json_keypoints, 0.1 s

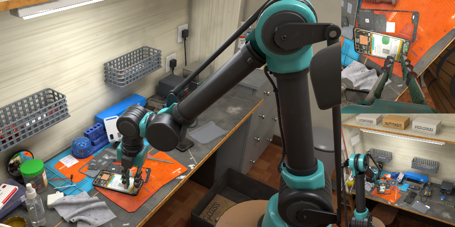R 456 396 40, 7 6 -100, -44 -90 -8, 19. Camera -313 411 795, 83 -15 -53, -16 -99 2
{"arm": {"points": [448.4, 388.8, 159.2, 464.8, 413.2, 41.2, 447.6, 377.9, 38.1]}}

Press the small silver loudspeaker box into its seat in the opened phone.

{"arm": {"points": [448.6, 389.1, 158.4, 465.1, 413.5, 40.4, 447.8, 378.3, 37.3]}}
